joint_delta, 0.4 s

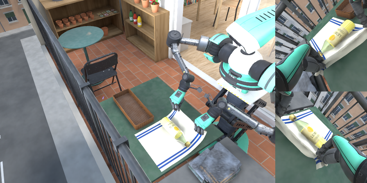R joints 114 49 -117 126 52 -60 81, 467 -96 101, 0 1 -100, 98 18 0, 0, tips 14 38 125, 24 45 124, 7 48 126, -10 43 56, -22 42 50. L joints 48 42 -49 125 33 -88 49, 468 99 99, 0 0 -100, -98 18 0, 0, tips 14 -37 126, 21 -48 125, 5 -46 125, -12 -47 122, -27 -48 109. Torso joints 233. Base. Camera 1081 566 1093, -33 -66 -68, -85 52 -8

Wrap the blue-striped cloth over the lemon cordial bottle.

R501501500503499499501501t507541478i493486492m497481488r500500500l501499501 L499501500503500499501500t506457477i498521489m500510494r500500500l500499500 B551500500
